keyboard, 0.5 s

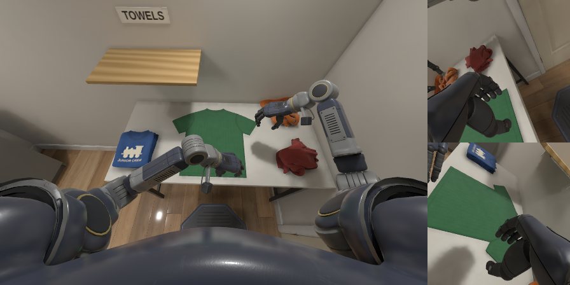R 238 522 389, 0 100 0, -94 0 35, 50, tips 15 15 124, 21 79 125, 4 79 125, -12 80 122, -27 82 109. L 58 572 179, 0 100 -1, -100 0 -9, 50, tips 15 -14 124, 21 -79 125, 4 -79 125, -12 -80 122, -27 -82 109. Base. Head 0 60. Camera 695, 0 87 50, 100 0 0

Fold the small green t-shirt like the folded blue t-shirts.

L> x1 B 60 5 0.1
